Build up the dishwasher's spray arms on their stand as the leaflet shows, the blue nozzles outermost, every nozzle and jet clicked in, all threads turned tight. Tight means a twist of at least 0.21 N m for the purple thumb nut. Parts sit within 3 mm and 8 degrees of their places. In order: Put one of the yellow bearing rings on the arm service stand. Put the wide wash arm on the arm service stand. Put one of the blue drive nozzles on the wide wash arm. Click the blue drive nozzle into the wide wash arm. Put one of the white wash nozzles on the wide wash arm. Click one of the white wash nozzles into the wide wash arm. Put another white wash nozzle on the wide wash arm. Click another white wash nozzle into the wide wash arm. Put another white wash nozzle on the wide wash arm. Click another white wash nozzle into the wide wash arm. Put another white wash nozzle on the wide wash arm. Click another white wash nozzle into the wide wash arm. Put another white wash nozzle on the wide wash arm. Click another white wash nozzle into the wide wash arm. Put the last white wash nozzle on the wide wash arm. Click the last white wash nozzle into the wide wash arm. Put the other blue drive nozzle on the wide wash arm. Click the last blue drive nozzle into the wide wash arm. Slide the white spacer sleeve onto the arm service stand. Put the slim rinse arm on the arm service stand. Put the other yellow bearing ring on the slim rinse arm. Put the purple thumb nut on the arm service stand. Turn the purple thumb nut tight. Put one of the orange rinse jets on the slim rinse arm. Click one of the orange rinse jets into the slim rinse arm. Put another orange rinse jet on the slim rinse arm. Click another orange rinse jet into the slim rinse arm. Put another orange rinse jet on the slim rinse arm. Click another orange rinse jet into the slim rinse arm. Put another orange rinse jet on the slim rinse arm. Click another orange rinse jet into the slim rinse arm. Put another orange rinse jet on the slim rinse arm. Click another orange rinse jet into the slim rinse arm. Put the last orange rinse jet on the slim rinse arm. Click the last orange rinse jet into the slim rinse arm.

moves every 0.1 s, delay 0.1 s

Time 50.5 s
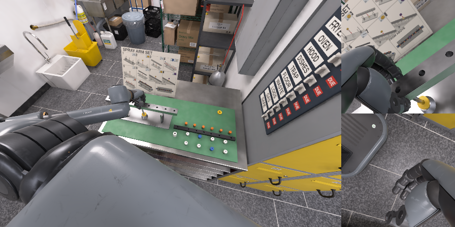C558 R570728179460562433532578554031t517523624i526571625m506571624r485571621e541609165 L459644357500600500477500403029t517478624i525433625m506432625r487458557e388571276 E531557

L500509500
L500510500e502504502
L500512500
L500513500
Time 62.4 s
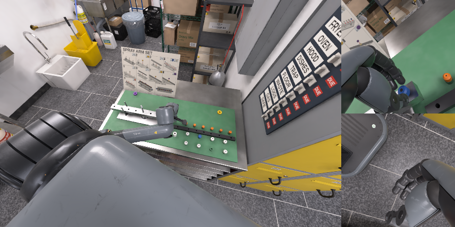C558 R570728179460562433532578554031t517523624i526571625m506571624r485571621e541609165 L508657345503600505477506403014t517469623i525439625m506438624r487460567e417606284 E531557

Lt500498501i500505500m500504501
Lt500497500m500504500
Lt500496499m500502499
Lt500494498i500503499m500502499r500500498
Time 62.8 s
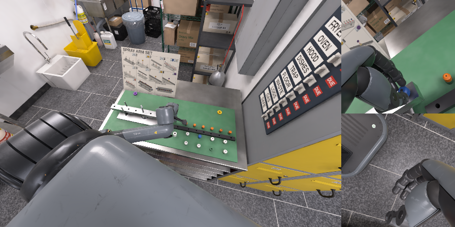C558 R570728179460562433532578554031t517523624i526571625m506571624r485571621e541609165 L508657345503600505477506403008t517467624i525442625m506443624r487460567e417606284 E531557

Lt500493498i500505499m500503499r500500497
L500501500
L501502500r500500498
L501507500500500501500t501495499
L501513499500500502500r500499499e504502503
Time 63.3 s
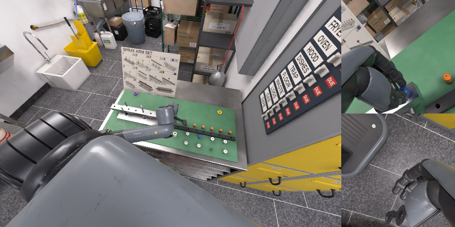C558 R570728179460562433532578554031t517523624i526571625m506571624r485571621e541609166 L508657345503600506477506403006t517466623i524443625m506443625r487460563e417606284 E531557

L501518499500500503500
L501521500500500503500
L501517500m500504498
L500516499t501494499m500503499r500500499
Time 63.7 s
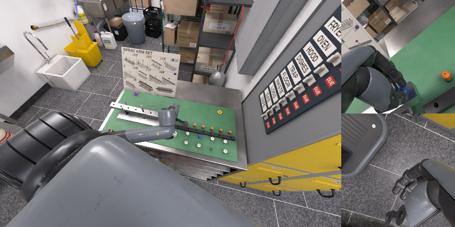C557 R571729180460562433532578554031t517523624i526571625m506571624r485571621e541609167 L509660346500600508477508403006t516466623i524443625m506443625r487459563e419607286 E531557

hold
hold
L499503500t501497499i500502499m500502499
L499492500t501500500i500500501m500501500r500500501
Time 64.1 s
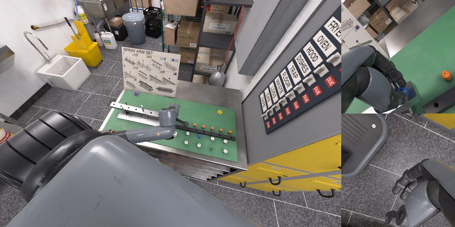C557 R571729180460562433532578554031t517523624i526571625m506571624r485571621e541609167 L509660346500600507477507403006t516465623i524443625m506442625r487459562e419607286 E531557

L500488501t500502500i500499500m500500499
L503490497500501500500t500502500i500498500m500498500
L511496491500503500500t500506500i501492499m500493500r500500501
L521500485500506500500t500512500i501487499m500488500r500501503e510504505
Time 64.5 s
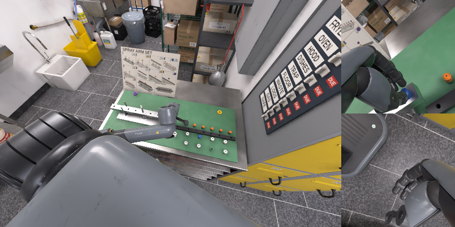C558 R570728179460562433532578554031t517523624i526571625m506571624r485571621e541609165 L509656344499600506476506403009t516467623i525441625m506441624r487459563e419607285 E531557

L531504480499508500500t500514501i501485500m500485500e516506506
L538506476499510500500t500510500i501490500r500501503e521509506
L542507473499512500500t500504500
L543507472499512500500r500500501
